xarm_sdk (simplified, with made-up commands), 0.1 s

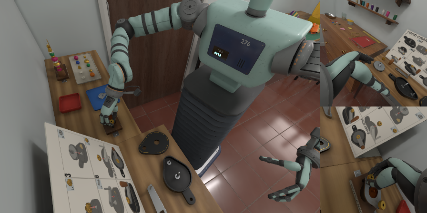R 529 -194 60, -1 -1 -100, 97 23 -1, 10, tips 12 29 104, 21 52 106, 5 52 105. L 339 322 154, 54 -71 -45, -72 -67 19, 81, tips 13 10 103, 18 -89 104, 3 -89 105. Base. Camera 682 184 601, -50 -42 -76, -71 70 8
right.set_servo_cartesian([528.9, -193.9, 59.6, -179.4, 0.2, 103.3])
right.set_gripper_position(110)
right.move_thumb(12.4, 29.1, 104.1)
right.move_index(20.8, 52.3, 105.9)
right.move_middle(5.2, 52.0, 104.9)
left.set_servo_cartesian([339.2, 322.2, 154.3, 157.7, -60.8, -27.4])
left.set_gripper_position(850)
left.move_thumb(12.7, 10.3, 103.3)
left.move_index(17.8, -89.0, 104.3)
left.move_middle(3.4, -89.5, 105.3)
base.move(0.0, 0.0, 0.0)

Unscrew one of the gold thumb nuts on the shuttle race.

right.set_servo_cartesian([529.0, -194.0, 59.0, -179.5, -0.3, 131.3])
right.set_gripper_position(0)
right.move_thumb(14.4, 41.1, 100.1)
right.move_index(18.6, 42.7, 103.6)
right.move_middle(5.2, 46.5, 102.8)
left.set_servo_cartesian([339.7, 322.2, 154.1, 157.6, -60.8, -27.3])
